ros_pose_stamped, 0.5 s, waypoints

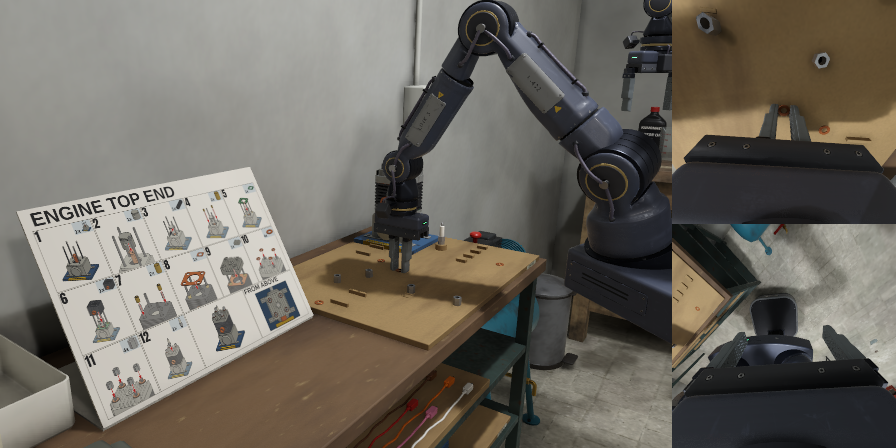R 340 -125 1210, 0 0 -100, 0 -100 0, 110. L 349 483 874, 0 0 -100, 81 59 0, 16. Base. Camera -724 959 1298, 92 -28 -27, -29 -96 0
right_pose: {position: {x: 0.3404, y: -0.1245, z: 1.2095}, orientation: {x: 1.000, y: 0.000, z: -0.001, w: 0.001}}
right_gripper: {position: 0.1100}
left_pose: {position: {x: 0.3495, y: 0.4835, z: 0.8741}, orientation: {x: -0.455, y: -0.890, z: 0.002, w: 0.001}}
left_gripper: {position: 0.0165}
base: {forward: 0.0000, left: 0.0000, turn_left: 0.000}

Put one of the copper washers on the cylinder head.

right_pose: {position: {x: 0.3406, y: -0.1249, z: 1.2095}, orientation: {x: 1.000, y: 0.000, z: -0.001, w: 0.000}}
left_pose: {position: {x: 0.3527, y: 0.4835, z: 0.8946}, orientation: {x: -0.454, y: -0.891, z: 0.000, w: 0.001}}
left_gripper: {position: 0.0124}
base: {forward: -0.0001, left: 0.0001, turn_left: -0.001}
